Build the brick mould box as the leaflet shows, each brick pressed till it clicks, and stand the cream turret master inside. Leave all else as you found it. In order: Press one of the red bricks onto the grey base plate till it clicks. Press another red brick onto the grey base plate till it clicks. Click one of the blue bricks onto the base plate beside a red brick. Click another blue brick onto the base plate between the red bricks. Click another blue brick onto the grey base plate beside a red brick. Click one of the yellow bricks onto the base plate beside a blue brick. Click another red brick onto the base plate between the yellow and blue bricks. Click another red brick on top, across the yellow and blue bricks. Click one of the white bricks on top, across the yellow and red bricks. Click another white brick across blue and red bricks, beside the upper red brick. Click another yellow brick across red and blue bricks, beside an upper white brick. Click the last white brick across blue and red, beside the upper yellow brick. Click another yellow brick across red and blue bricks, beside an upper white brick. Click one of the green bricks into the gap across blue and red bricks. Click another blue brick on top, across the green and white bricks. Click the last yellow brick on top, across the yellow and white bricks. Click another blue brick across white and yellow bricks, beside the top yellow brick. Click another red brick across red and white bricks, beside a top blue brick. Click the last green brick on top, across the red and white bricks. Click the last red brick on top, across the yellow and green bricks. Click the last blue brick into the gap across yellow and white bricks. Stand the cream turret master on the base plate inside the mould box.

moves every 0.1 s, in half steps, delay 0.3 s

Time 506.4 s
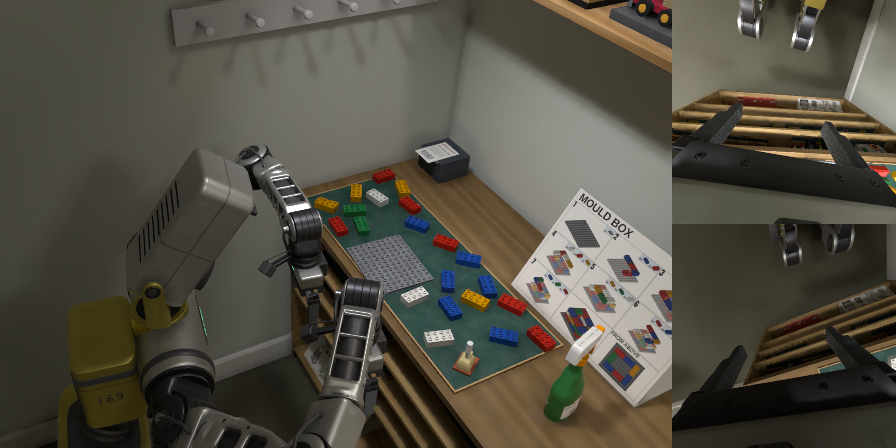C539 R516750442500600500468500595110e500708373 L491766506500600500468500595110e461722571

hold
B500500506
B500500518
B500500528
R500500502 B500500527
B500500515
R500500498 B501500507
B502500508
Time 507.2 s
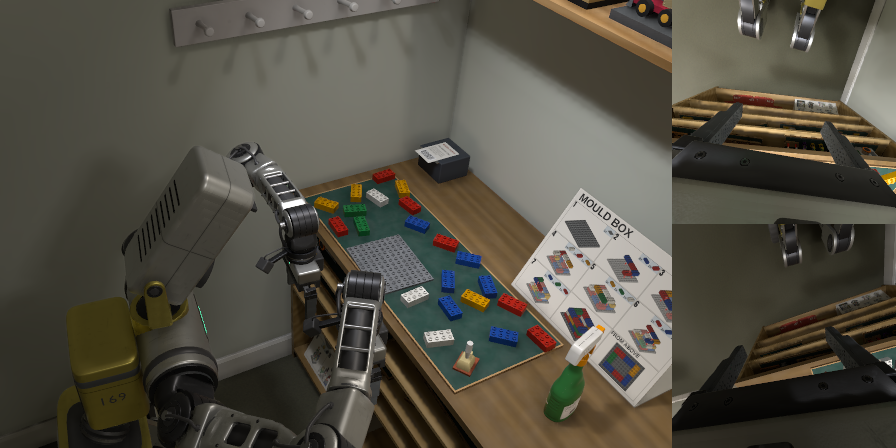C539 R517750449500600500462500593110e505708379 L488766511500600500462500593110e454722574

B503500515
B505500522
R500500502 B506500529
B507500535
B509500541
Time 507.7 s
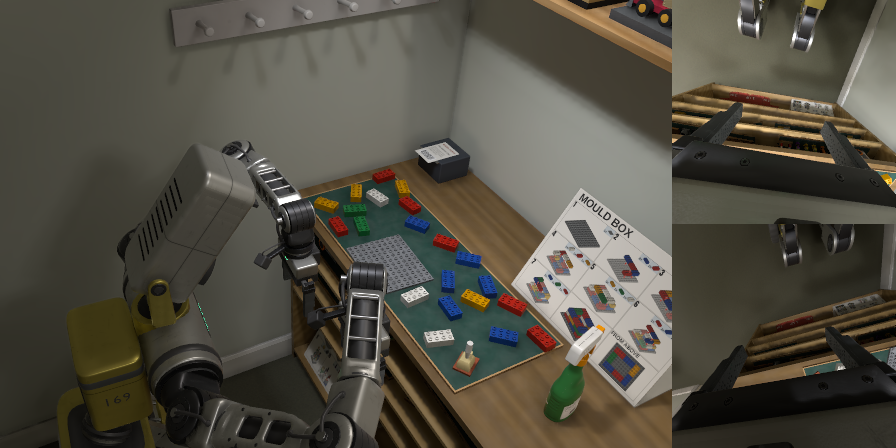C539 R519750454500600500458500591110e510708383 L486766515500600500458500591110e450722576

L500500502 B510501547
L500500502 B511501553
R500500502 B512501558
B513500562
B514501567
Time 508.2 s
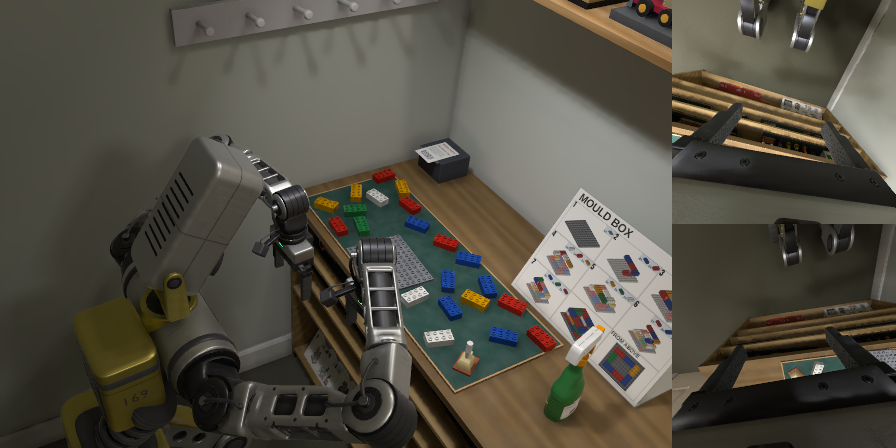C539 R523750473500600500444500583110e526708402 L481766528500600500444500583110e435722582

B515501571
B516501574
B517501577
B517501580
B517501583
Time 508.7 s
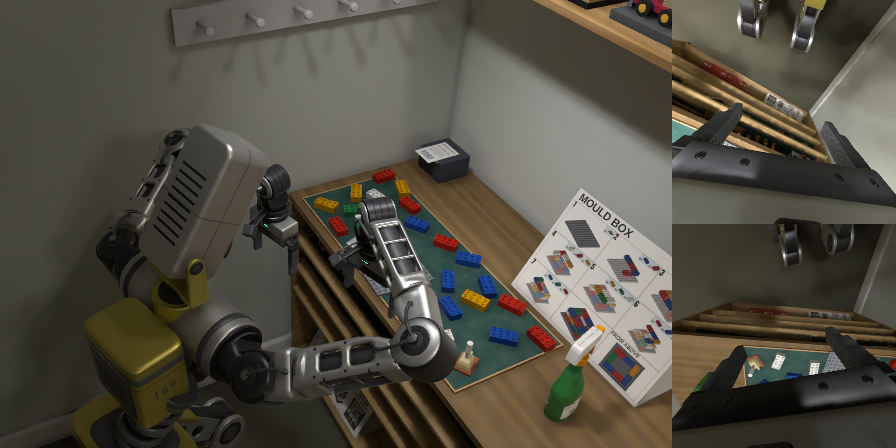C539 R524750503500600500425500566110e545708435 L470766545500600500425500566110e411722586

B518502585
B518502586
B518502586
L498500500 B518501586
B518501585
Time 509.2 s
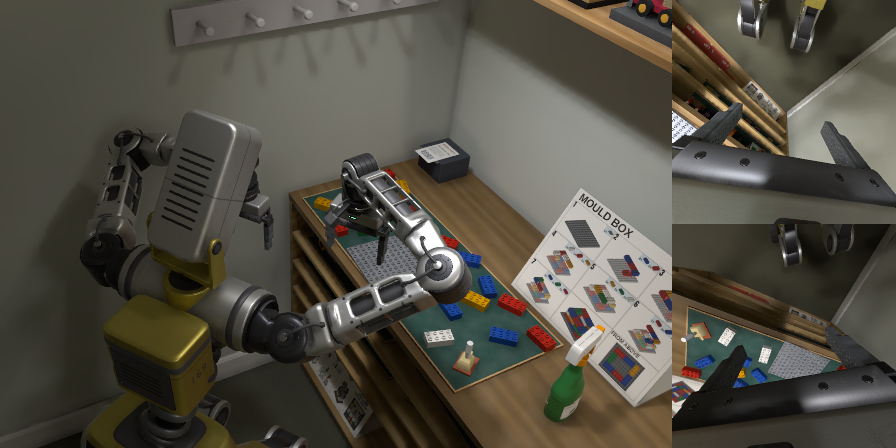C539 R515750539500600500408500540110e555708480 L450766562500600500408500540110e381722583

B518501585
B518501584
B517501582
B516502579
B516502576
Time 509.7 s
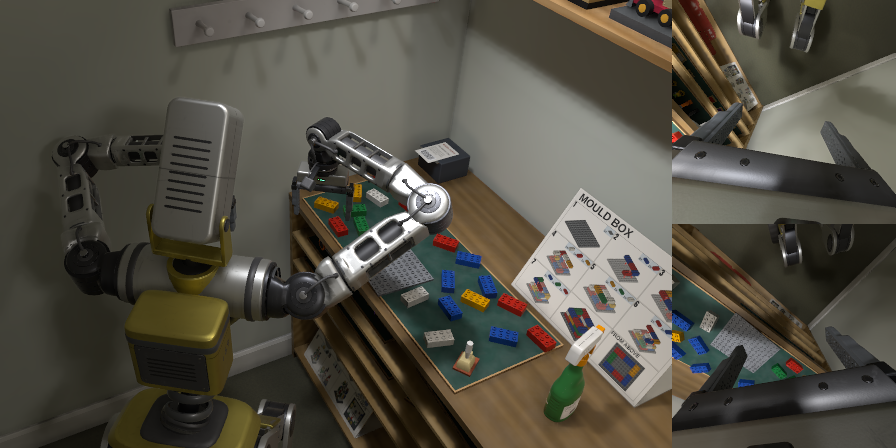C539 R494750570500600500400500509110e551708528 L425766572500600500400500509110e353722571

L500500500 B516501573
B515500569
B513501565
B512501560
L500500500 B512501555
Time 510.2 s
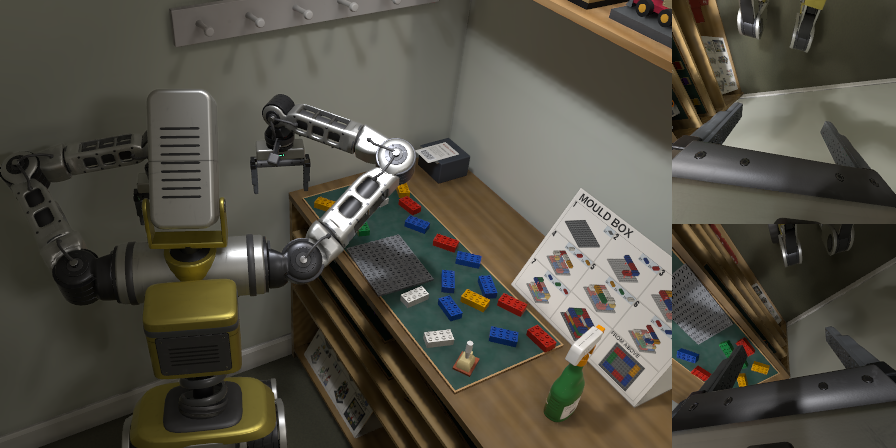C539 R468750592500600500402500481110e534708566 L401766574500600500402500481110e333722553

B511500550
B509500544
B508500538
B507500532
B506500526
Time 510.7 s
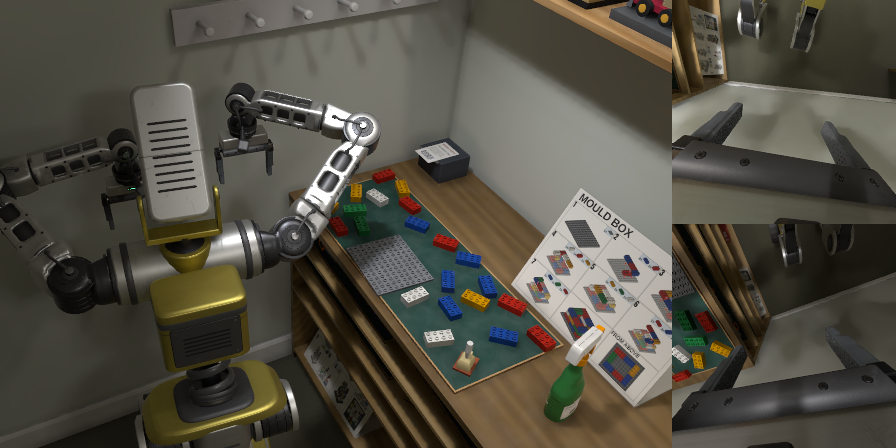C539 R447750602500600500408500462110e517708590 L385766572500600500408500462110e322722537

L502500500 B504500520
R502500498 B502500513
B501500506
hold
hold
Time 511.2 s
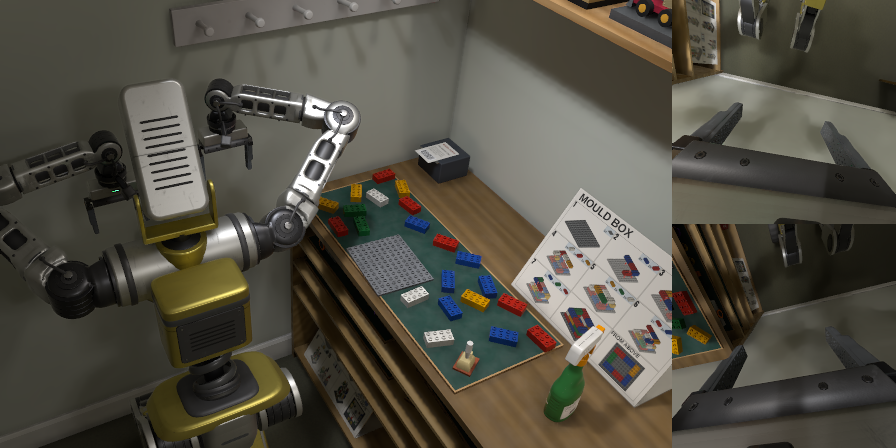C539 R437750605500600500412500453110e507708600 L378766570500600500412500453110e318722530

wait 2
R496494501502502502500
R489480502503506507500
R482460500504510513500
R474440499502516519500
R466420497503520525500e495490497
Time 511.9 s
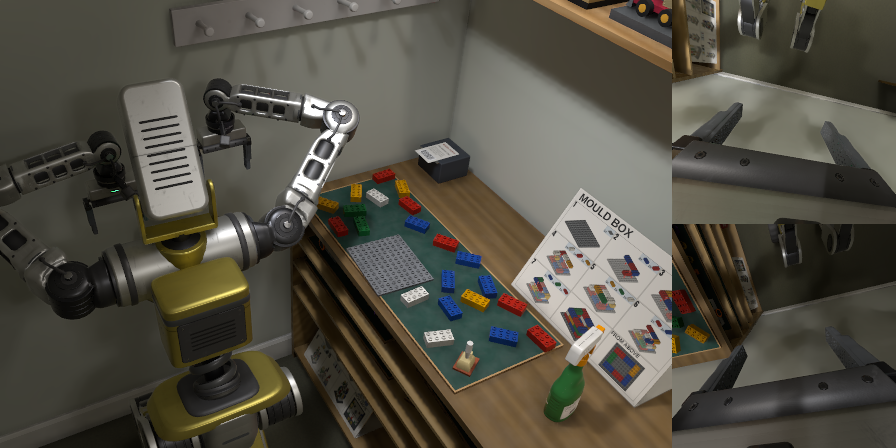C539 R436749605499600501411499454110e507708600 L377766570500600500412500453110e318722530

R463400491502524531500e493488496
R463382482501526537500e493482493
R467364471498526542500e494478487
R474348456493526547500e495476485
R485336440486524552500e495476485
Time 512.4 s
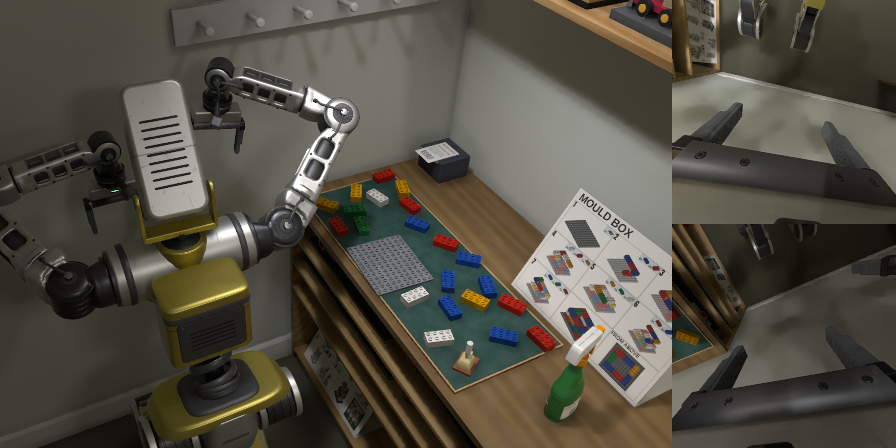C539 R428729604477597505407480470110e506704598 L377766570500600500412500453110e318722530

R501328425481520555500e497476483
R520324410475514556500e498474481
R541324394467508555500e496474479
R562332382461500551500e496474479
R584346374460490547500e498476477
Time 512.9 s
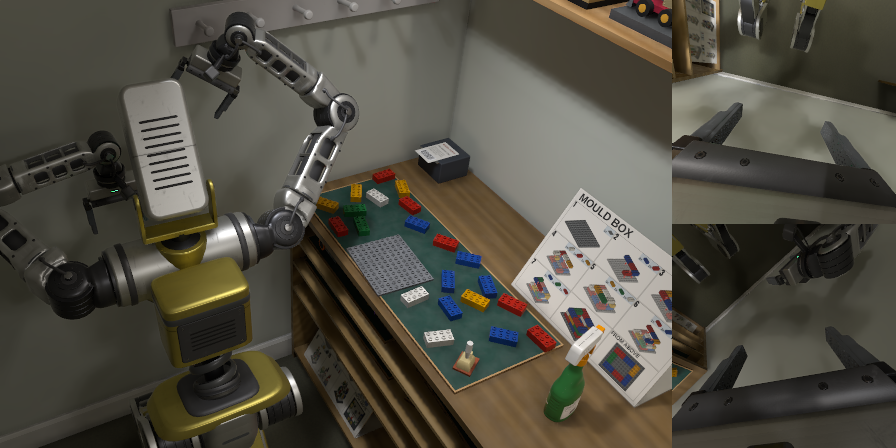C539 R424686589437578504422438495110e505697593 L377766570500600500412500453110e318722530

R605362372457482542500e500478478
R623382374454474536500e500480478
R634402382456468528500e500482478
R642422392457464520500e500482480
R643440404461460513500e500482482
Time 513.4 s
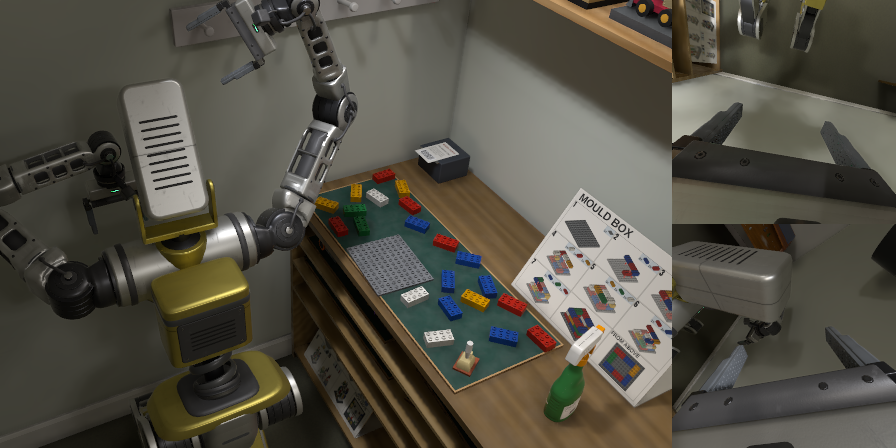C539 R446645557412541477454413520110e505691587 L377766570500600500412500453110e318722530

R642456420466458506500e500484482
R633470437471458500500e501488484
R622482451478460498500e501490486
R609490465483464495500e498492487
R591496475487468493500e498494489
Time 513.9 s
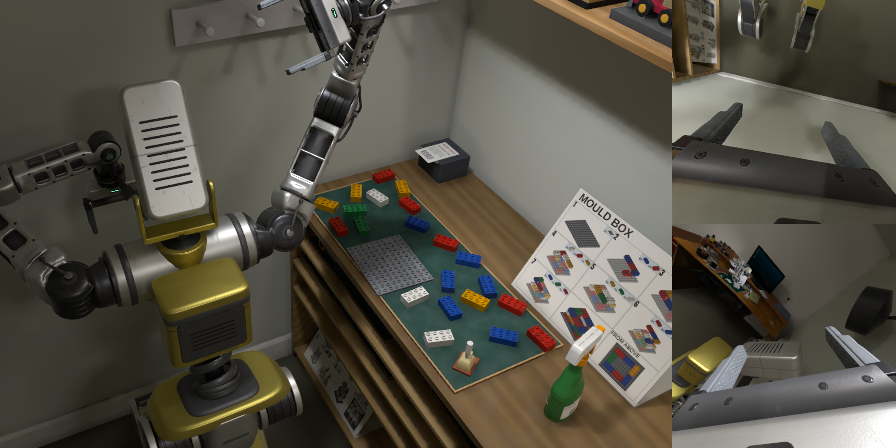C539 R483628531423515438455418535110e505686582 L377766570500600500412500453110e318722530

R573500484489474494500e500496492
R553500488493480495500e499496494
R534500493497488495500
R515500497498494498500
hold
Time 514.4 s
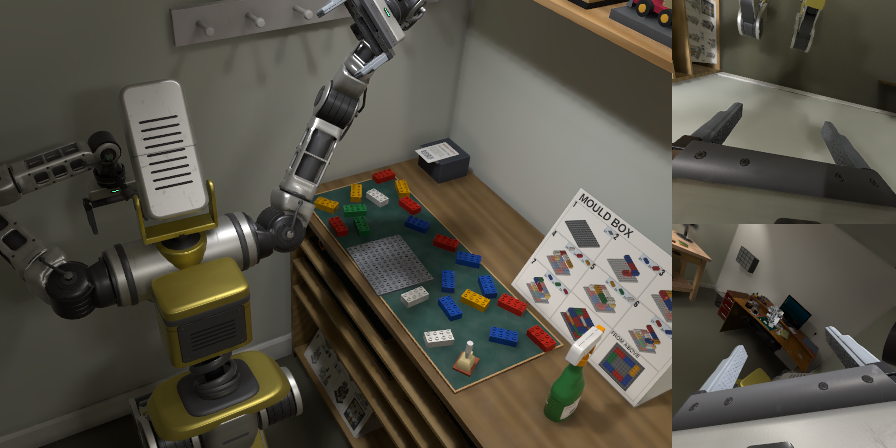C539 R508626524445508417441425531110e505685579 L377766570500600500412500453110e318722530

hold
hold
R500500500
R504502501500498500500
R516506501499492496500
R532514502499486494500
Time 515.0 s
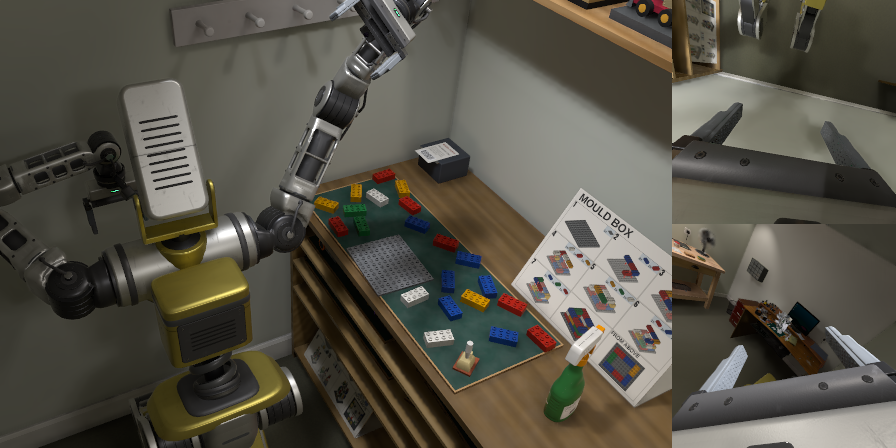C539 R511626523449508415439426529110e505685579 L377766570500600500412500453110e318722530

R552522506500478492500
R569532512500472488500
R586540521503464484500e492508519
R602552530506460481500e488510520
R615564545511456478500
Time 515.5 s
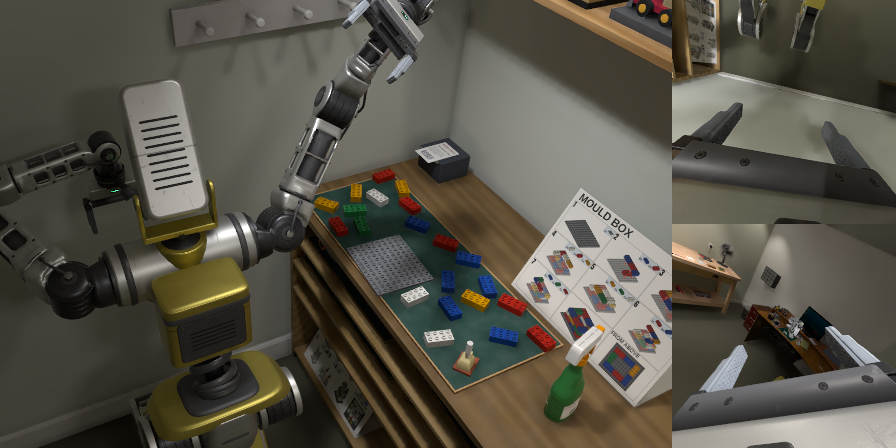C539 R522631525463511408430431520110e505687582 L377766570500600500412500453110e318722530

R626580562516452479500
R631596581523450478500
R631612601529450479500e487526534
R625628621534452480500e485524536
R613642639542456484500
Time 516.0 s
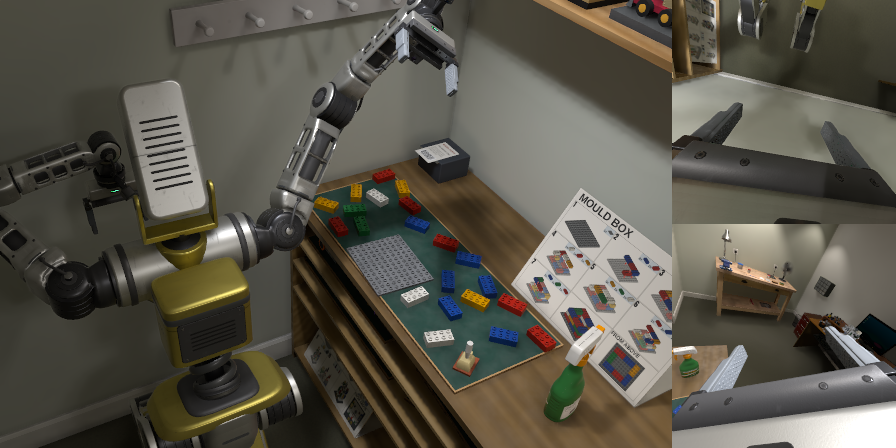C539 R553650539506525403418446481110e504691589 L377766570500600500412500453110e318722530

R596658654549462489500
R576670662554468496500
R552678667556474503500
R526682666559482510500e489534526
R503680662558490516500e489532524
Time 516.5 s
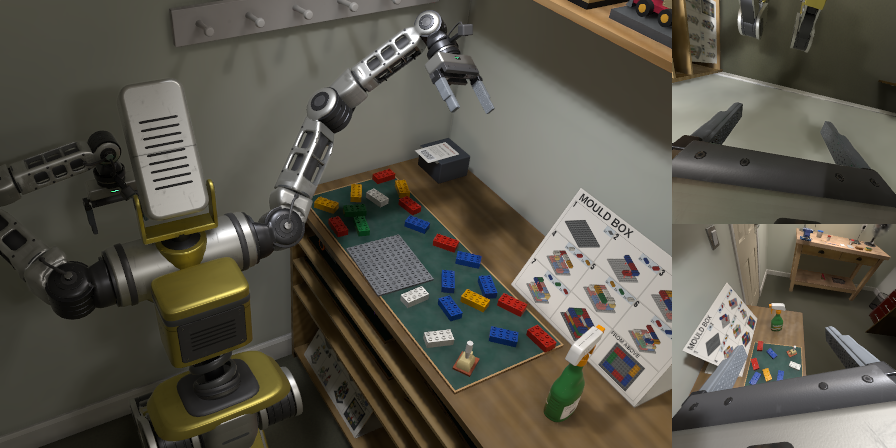C539 R581689576543556429428473436110e501701598 L377766570500600500412500453110e318722530

R480672651555498521500
R464662640552504525500
R453650625547510528500
R444634609541512531500
R441616592535514529500
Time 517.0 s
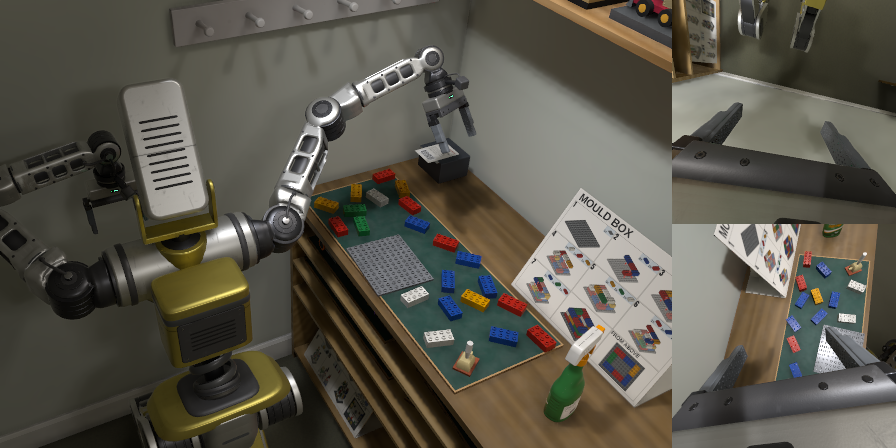C539 R580736617536588468434500425110e499711605 L377766570500600500412500453110e318722530

R442596578529516528500
R447576563524516525500
R456560548518514522500e500522508
R464544536515510517500e496520507
R475528522508506512500
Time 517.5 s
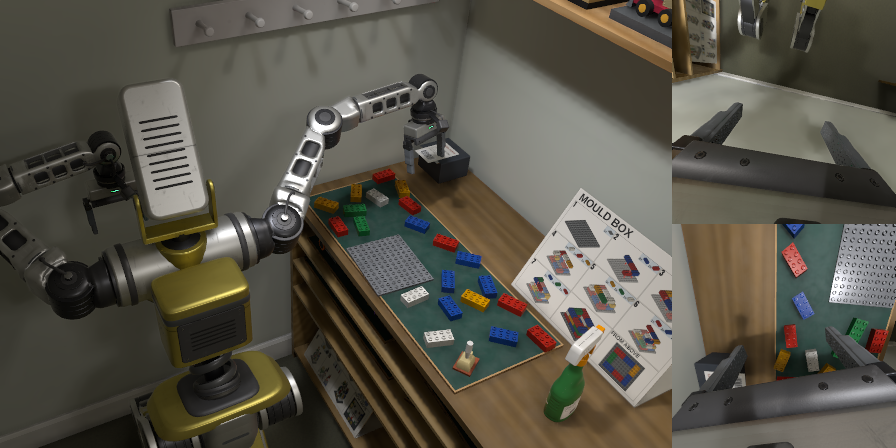C539 R565765641509599493424503435110e498718608 L377766570500600500412500453110e318722530

R488512510
R497504504502500502500
hold
hold
hold
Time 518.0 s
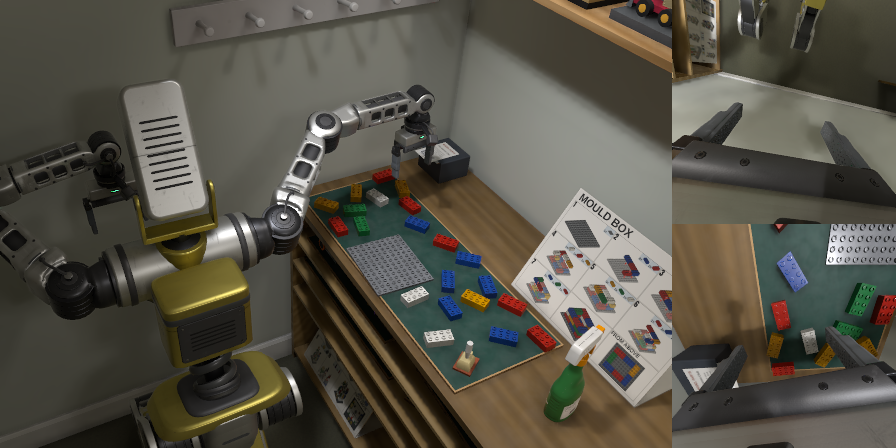C539 R560772646500600500420500440110e498721609 L377766570500600500412500453110e318722530

R500500500500500500460
R500500500500500500460
R500500500500500500460
R500500500500500500476
hold
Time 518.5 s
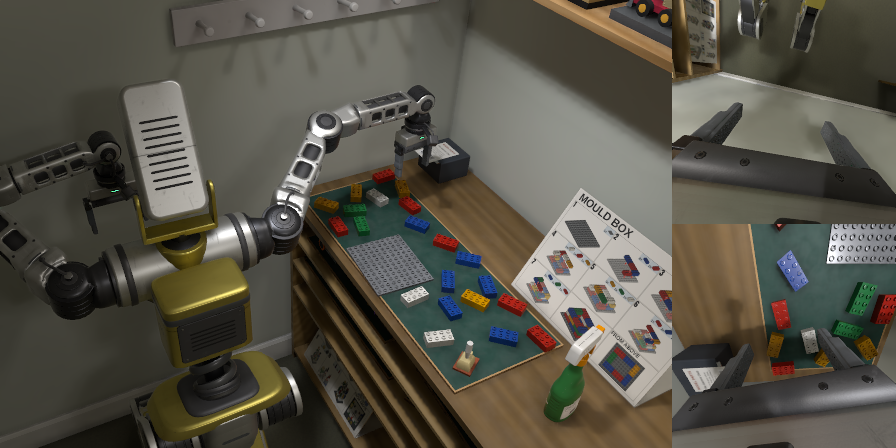C539 R560772646500600500420500440070e498721609 L377766570500600500412500453110e318722530

hold
R500506498
R502522498
R504544499500500498500
R507566497
R507576497500502500500
